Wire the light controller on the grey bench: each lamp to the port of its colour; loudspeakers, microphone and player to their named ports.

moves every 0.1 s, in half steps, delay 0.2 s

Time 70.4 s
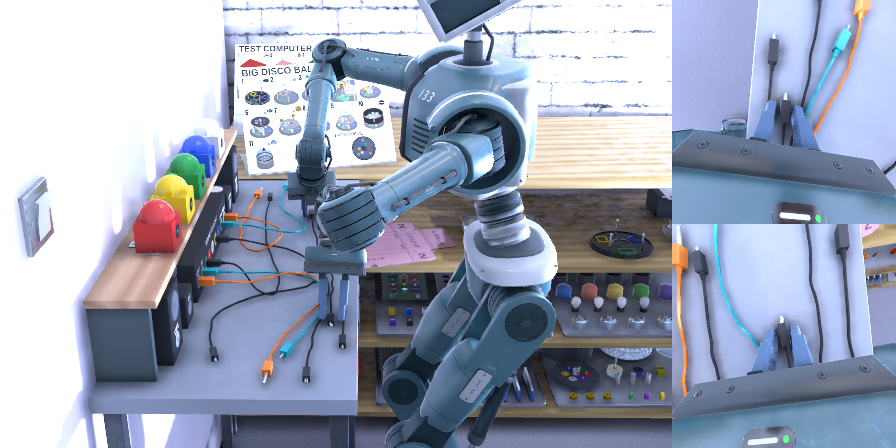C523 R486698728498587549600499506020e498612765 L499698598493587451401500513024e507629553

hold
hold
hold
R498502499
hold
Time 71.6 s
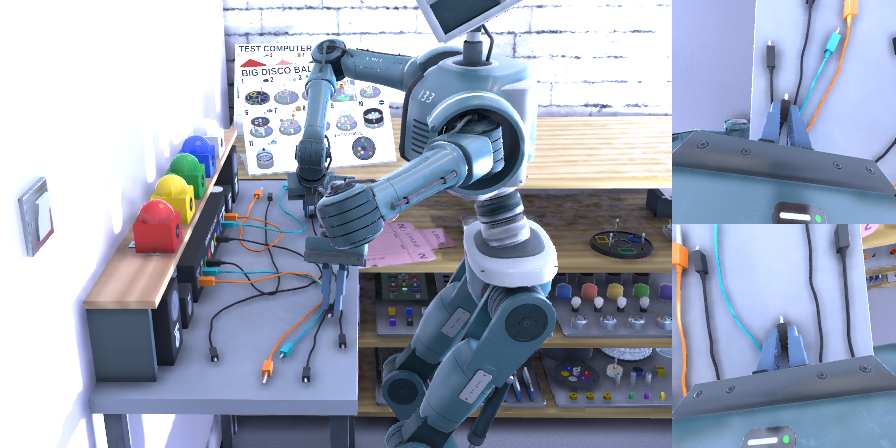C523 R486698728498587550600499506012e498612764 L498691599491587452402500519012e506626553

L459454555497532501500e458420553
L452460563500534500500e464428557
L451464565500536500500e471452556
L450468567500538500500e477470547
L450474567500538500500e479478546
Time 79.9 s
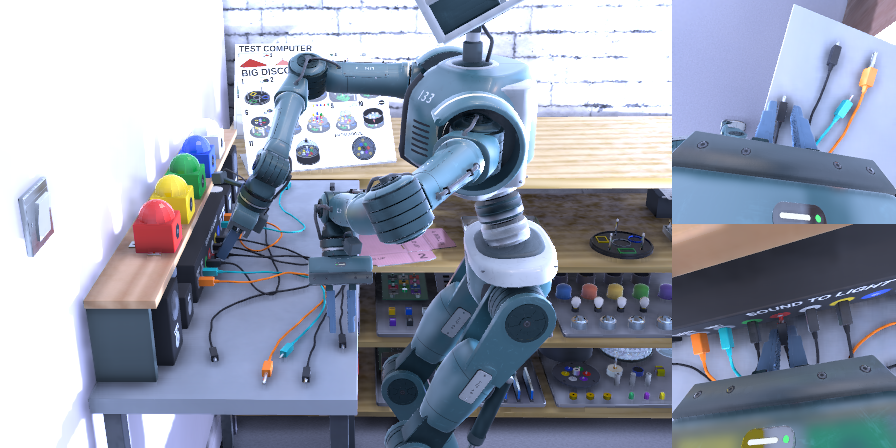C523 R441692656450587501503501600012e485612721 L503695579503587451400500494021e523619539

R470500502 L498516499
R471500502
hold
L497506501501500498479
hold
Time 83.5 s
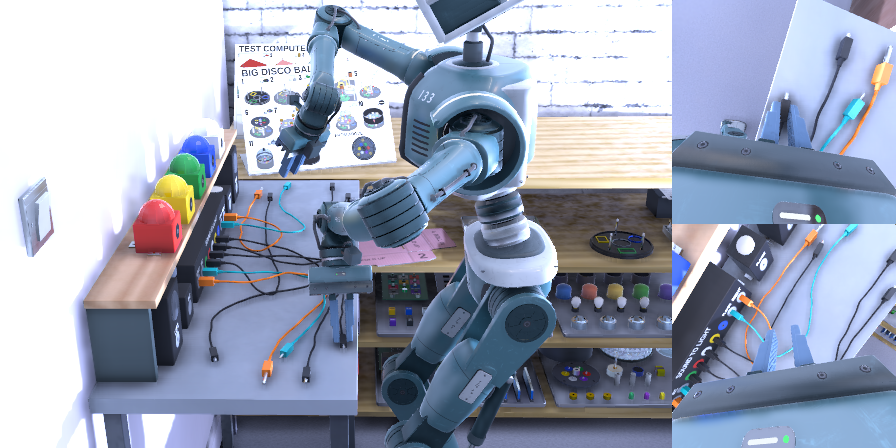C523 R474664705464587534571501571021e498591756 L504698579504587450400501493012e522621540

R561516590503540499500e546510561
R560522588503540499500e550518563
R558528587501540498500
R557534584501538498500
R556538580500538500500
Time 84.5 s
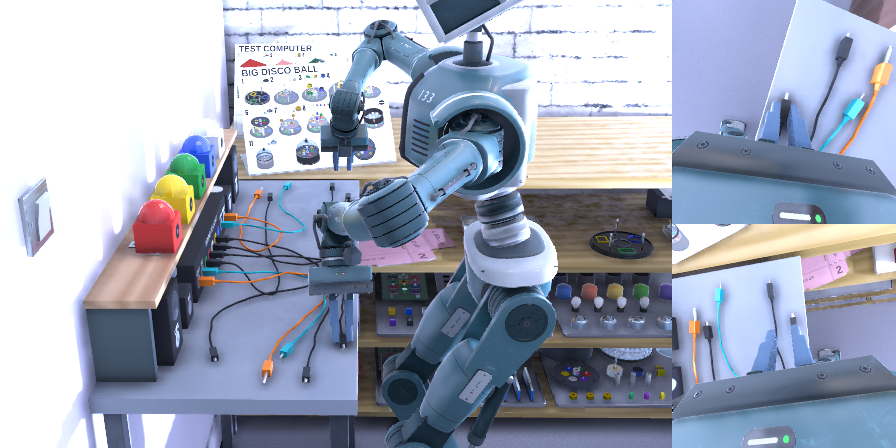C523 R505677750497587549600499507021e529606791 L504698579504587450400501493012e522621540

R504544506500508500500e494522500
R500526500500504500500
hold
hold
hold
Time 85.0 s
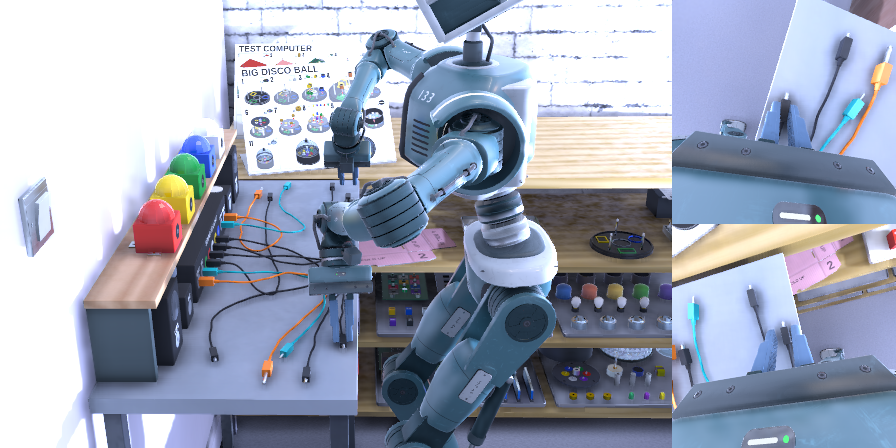C523 R508688755504587550600499494021e531612792 L504698579504587450400501493012e522621540

hold
R499518497e494516498
R497536497500498500500e490524498
R497540497e488524498
R499534497e490520498
R501528498e496516499
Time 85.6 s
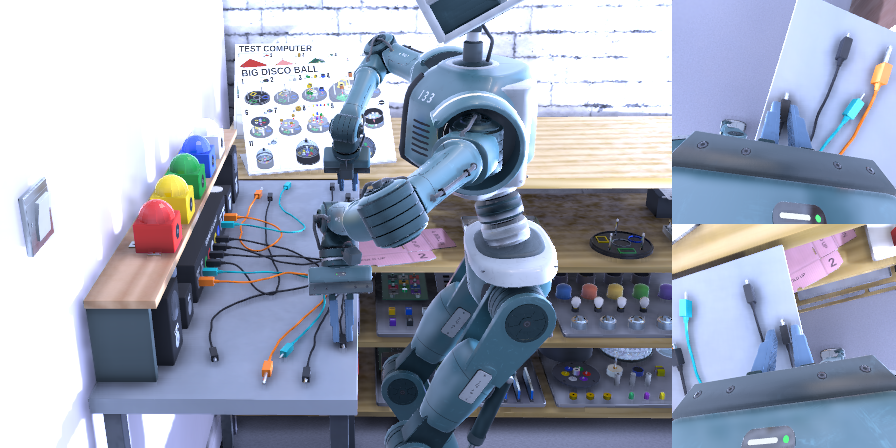C523 R508692755504587550600499494021e530615792 L504698579504587450400501493012e522621540

R498520499e500514500 Le498494499
R498510499
hold
hold
R500502500498500499479
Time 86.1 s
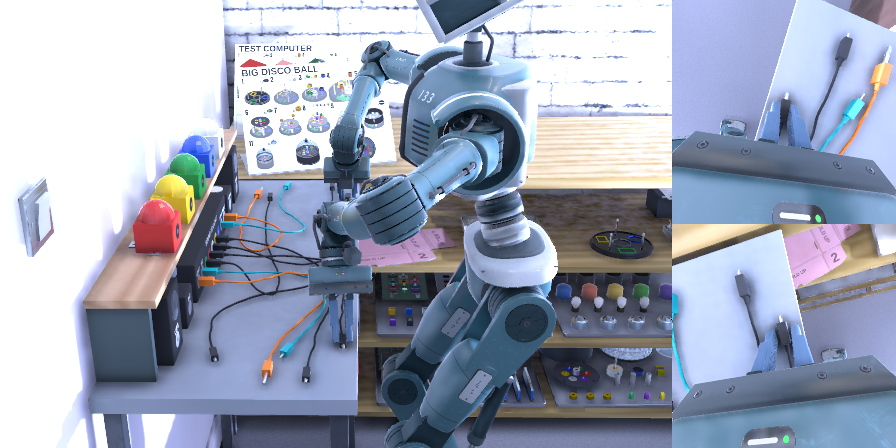C523 R508698755504587550600499495021e529619791 L504698579504587450400501493012e521620540

hold
hold
hold
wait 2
R498482495 L499484504502502501500
R490462488 L496462511502508501500
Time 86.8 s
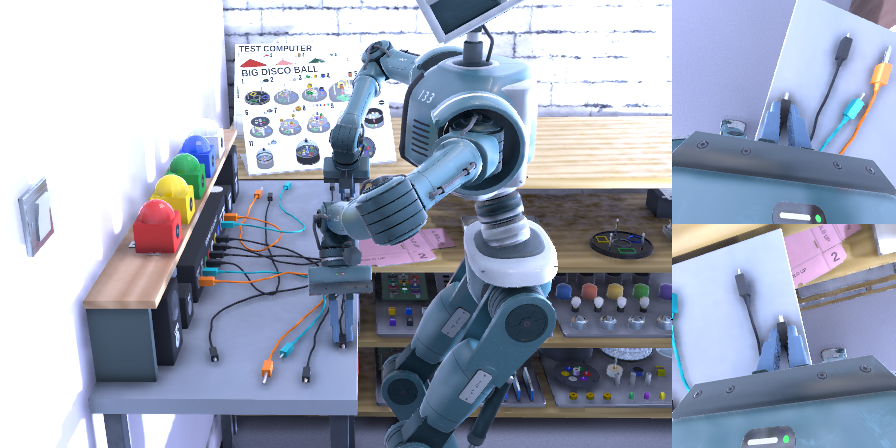C523 R508698755504587549600499495012e529619792 L504698579504587450400501493012e521620540

R475448480500496500500 L490442528500516500500
R460442471500490500500 L480432544498524499500
R440444461500484500500 L470428559498530499500
R428446457500478500500 L463428572500534500500
R425446456500472500500e447464464 L461430577500538500500e442452555
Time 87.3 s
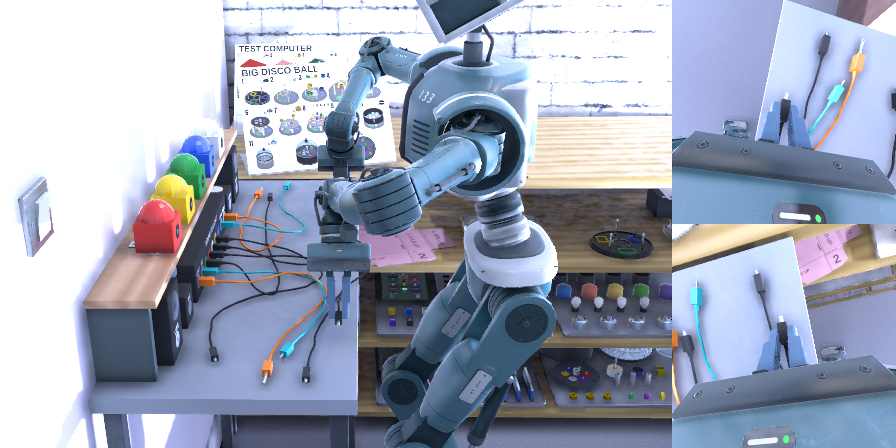C523 R504690751503587549600499497012e526615790 L502689583499587451400500502012e518616542

R426446456500468500500 L459434579499538502500e445432565
R437452462500464500500 L457442582500538500500e451422576
R451460472499462502500 L456450586500538500500e459428577
R463468478501462503500 L455460590500538500500e463452574
R468472482502462501500 L453468594500538500500e465470574
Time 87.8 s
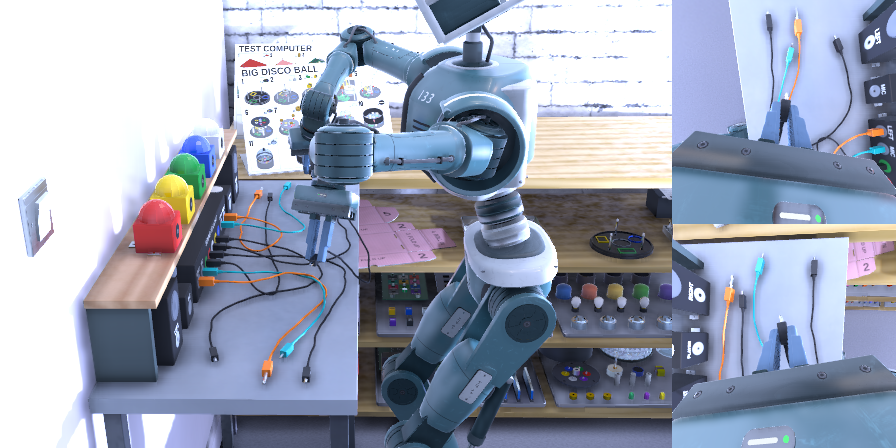C523 R484674739489587548597498525012e514607781 L490669606481587454408500538012e503601558

R474476484500462500500 L452480598500538500500
R475476487500462500500 L449490599502540501500
R477478487500464500500 L451500601502540501500
R478476486500464500500 L451508599501538503500
R478476486500462500500 L451518599499538502500e477512570
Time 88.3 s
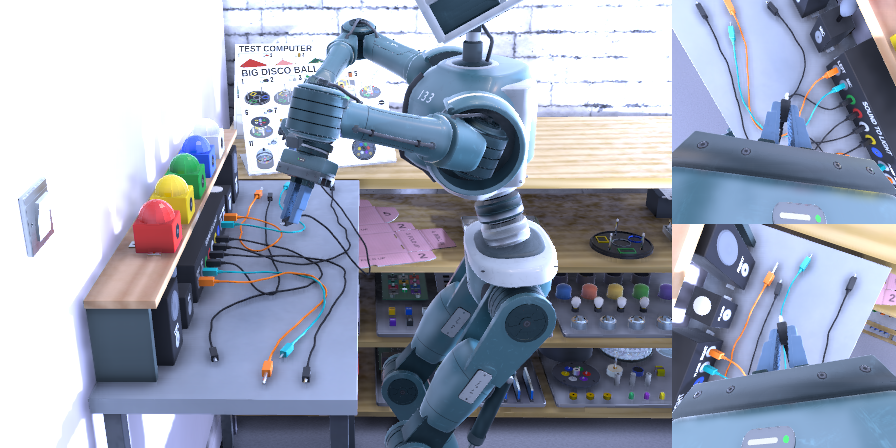C523 R476667734473587541583499555012e514603781 L478662629467587462425501566012e493593579

R479478486500462500500 L453528596500538500500e481516570
R479478486499462502500 L454540592500538500500e481536559
R478478486500462500500 L455548588502540501500
R478476486500464500500 L458558587502540501500
R480476484500464500500 L459564583501538503500
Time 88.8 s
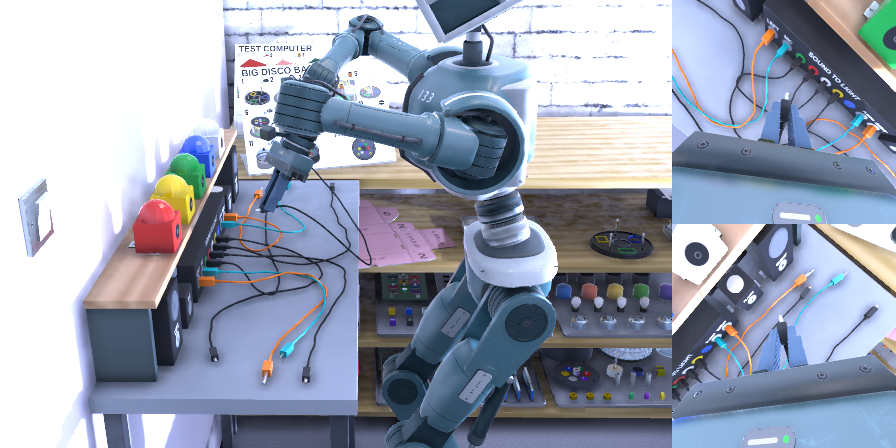C523 R469660730459587528556500583012e519601784 L464667658455586478456501590012e487598598

R482478485500462500500 L464566576501536503500
R480476484500462500500 L467560569500532500500
R480476484500464500500 L468552554500526500500e500532536
R481480487500466500500 L467546539502522501500
R487484489500474500500 L465536521502516501500
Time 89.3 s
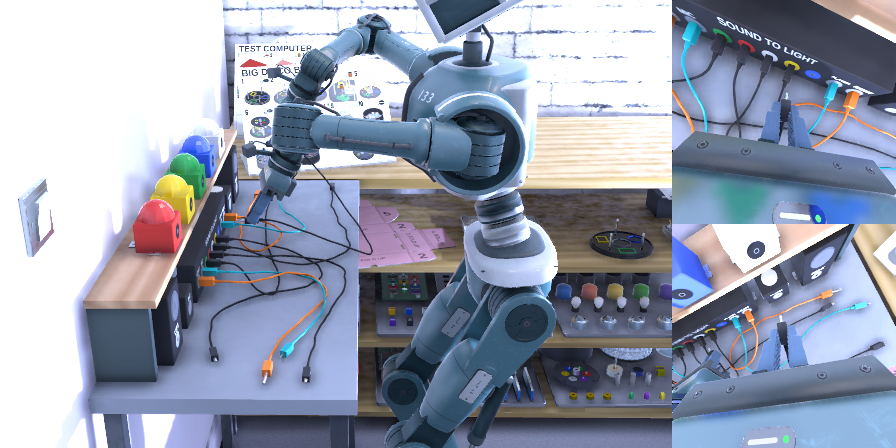C523 R463653725452587511524501597012e523601786 L453683680450586495489500599012e484610612

R492488493500482500500 L465526509500510500500
R495494496 L477514500
L492504499
R500502500500500500500
hold
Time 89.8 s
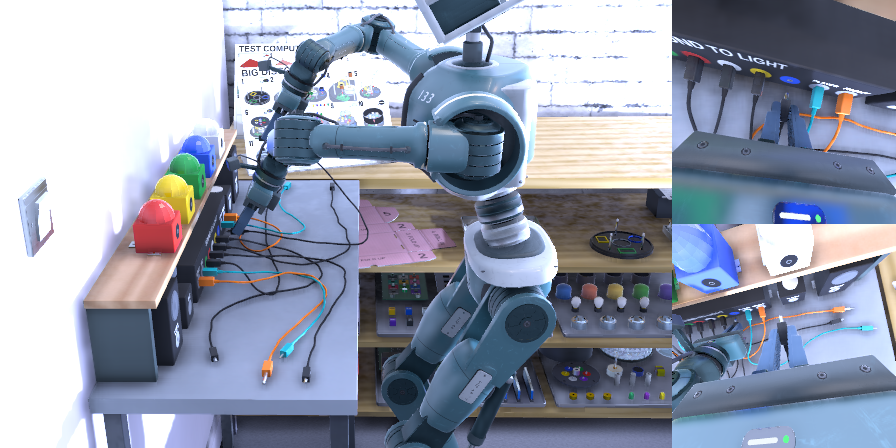C523 R460649723450587501503501600012e525601788 L445691686449586501502500600012e484616616

hold
L492502499
L483502500500502500500
L480502501
L482500502
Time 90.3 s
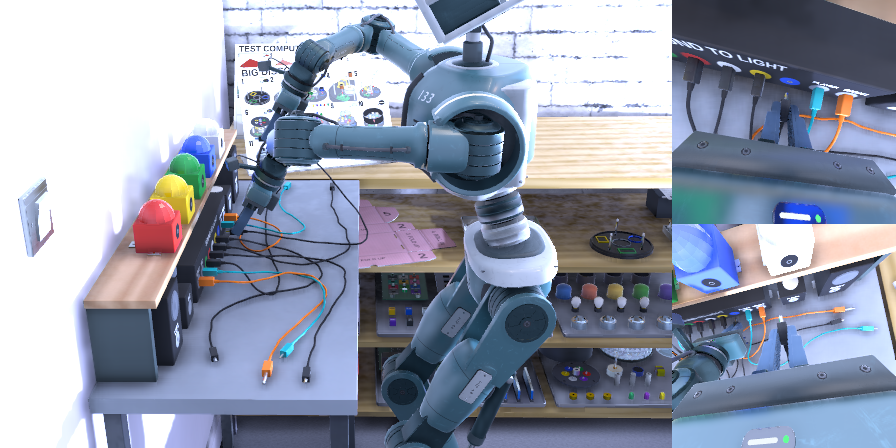C523 R460650723450587500503501600012e525601788 L444691686449586501502500600012e484616616

L483500500
L481500500
L477498500
R498500499 L468498499
L473500499
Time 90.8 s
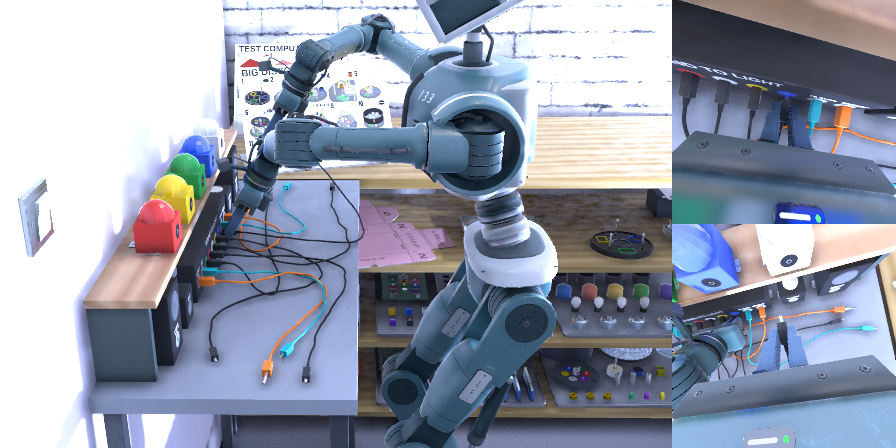C523 R460649723450587501503501600012e525601788 L441692686450587502503500600012e484618616

hold
hold
L489502500e499494504
L494502500501500503510
L496502499501500503509
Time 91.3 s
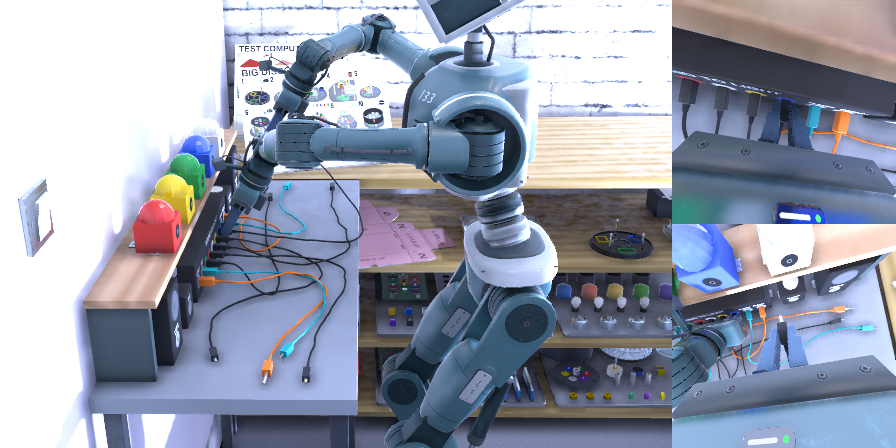C523 R461649723450587501503501600012e525601787 L439692686451587502503500600012e484618617

L500502500
hold
L502496501
L509484499
L518468496500498500500
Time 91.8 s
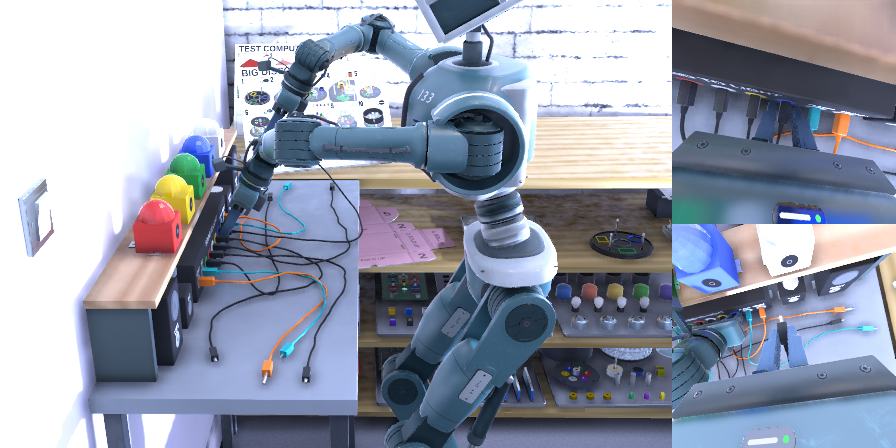C523 R460649723450587501503501600012e525601787 L438692686450586502503499600021e484617617

L527460484500494500500
L529462466500490500500
L526470446500486500500e499468455
R499500496 L523478430500480500500e501468449
R498502482e485488488 L525480413501474498500
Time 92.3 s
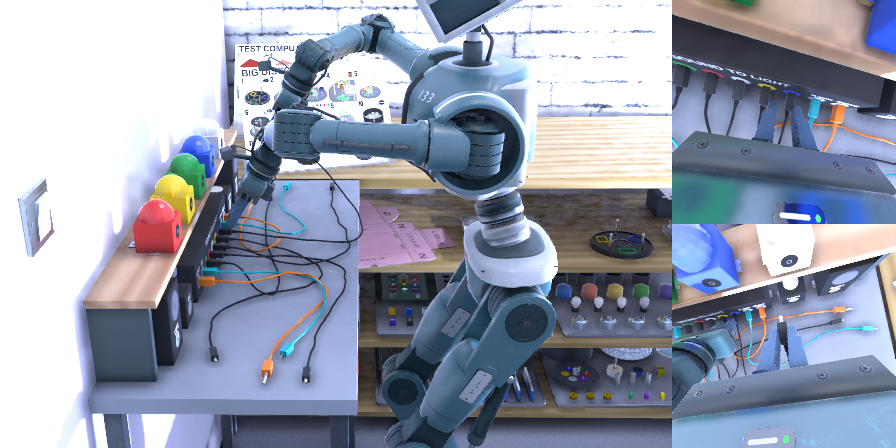C523 R460649723450587500503501600012e525601788 L442685684449586501500499600021e484612612

R492504463e468480476 L528480399499472497500
R486504438 L529482396498470499500
R484506422 L532486395500470500500
R485506424 L529490396500470500500
R484506437 L530494394498468499500e522488427
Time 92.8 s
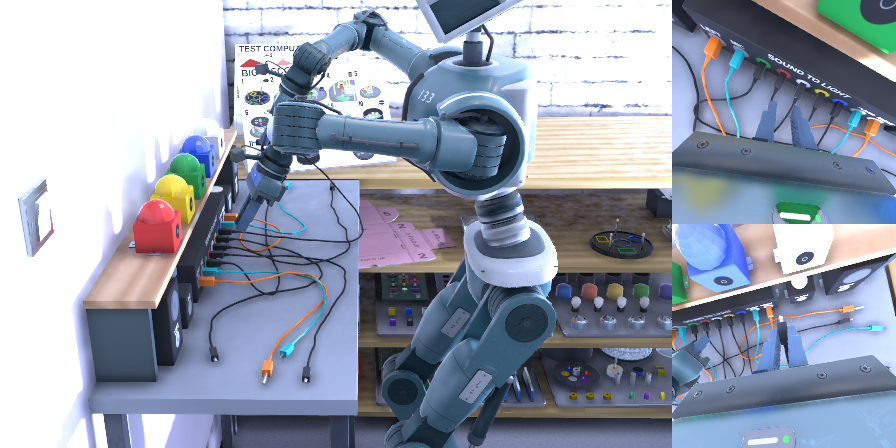C523 R459650715450587501503501600012e518598782 L451678659451586488476500597021e486605595

R482508451 L532496395498468499500e526488427
R476512461 L534498395500470500500e532496422
R472514477 L532500395500470500500e537496426
R471516492 L532500395498470499500
R482510502 L533502397499470497500
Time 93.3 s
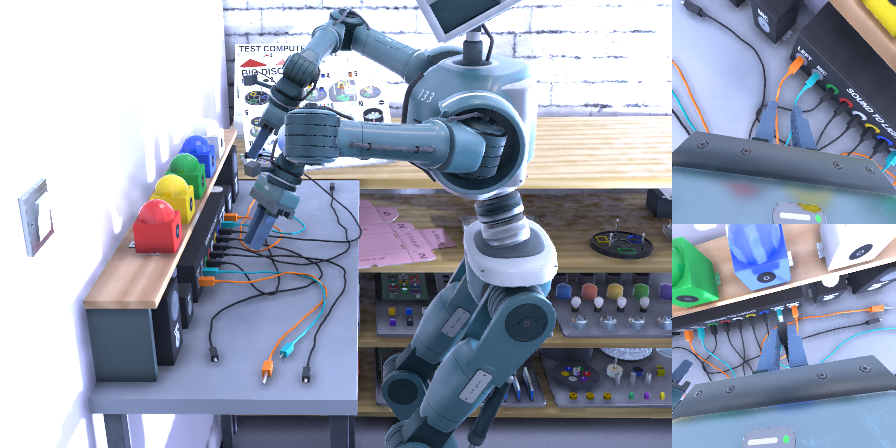C523 R454653699450587501503501600012e505595769 L460676630456586475450499586021e493602573

L533504397501470498500
R500498500 L532506395500470500500e560508428
L534508395498470499500e566506430
L533510397498470499500e567514437
L532510401500470500500e572518443
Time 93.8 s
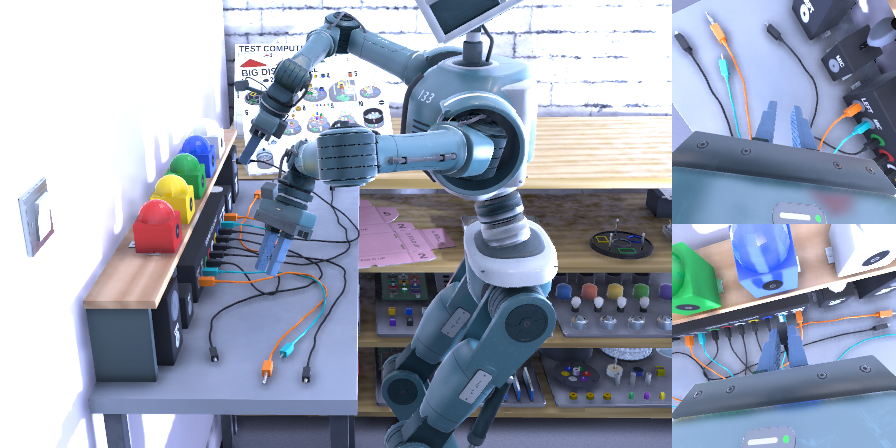C523 R450655698450587501503501600012e503597767 L468677605464587466430499571021e507604553

L529510415500474500500
L523512430500480500500
L517522447498482499500
L512534462498484499500
L506540479500488500500
